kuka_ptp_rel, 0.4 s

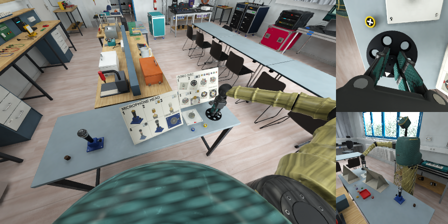R joints 88 74 71 106 84 70 -43, 644 -496 943, 0 0 -100, 97 -23 0, 23. Torso joints 812. Base. Head -10 50. Camera 127 -15 1656, 63 -11 -77, -17 -98 0

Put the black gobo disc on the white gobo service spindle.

PTP_REL {A1 0.07, A2 -0.66, A3 1.36, A4 0.27, A5 0.43, A6 1.37, A7 16.71}
GRIP(0.3)
SET_torso({t1 -1.6})
